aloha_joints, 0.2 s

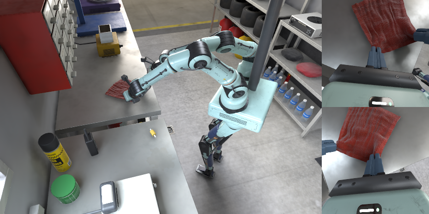R joints -75 74 -55 74 49 29 164, 460 280 38, 51 31 -81, 51 -86 0, 3. L joints 40 22 4 94 32 37 89, 448 423 37, 53 -26 -81, -44 -90 0, 3. Torso joints 332. Camera -149 1052 844, 37 -59 -72, -85 -53 0
[0.693, 0.390, 0.070, 1.647, 0.558, 0.638, 1.546, 0.03, -1.309, 1.295, -0.958, 1.285, 0.862, 0.507, 2.868, 0.04, 0.332]

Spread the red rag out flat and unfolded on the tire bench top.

[0.704, 0.390, 0.068, 1.681, 0.553, 0.623, 1.519, 0.00, -1.331, 1.306, -0.957, 1.318, 0.880, 0.499, 2.868, 0.04, 0.332]
